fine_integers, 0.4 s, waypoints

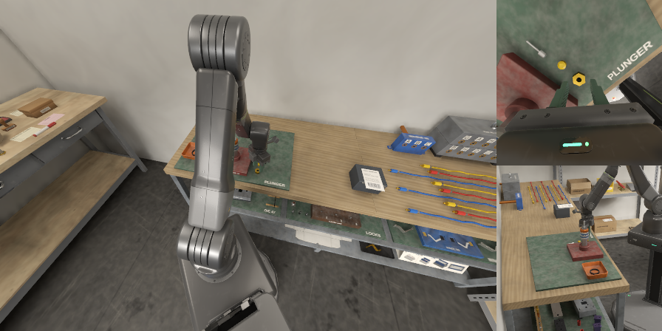R 344 -323 57, 0 0 -100, -99 -12 0, 42. Base. Camera -101 -37 708, 56 -29 -77, -46 -89 0
34357,-32270,5701,-23503,20806,-37,4154,0,0,0

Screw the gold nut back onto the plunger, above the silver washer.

34370,-32289,2522,-23432,20882,-5,4154,7,7,1
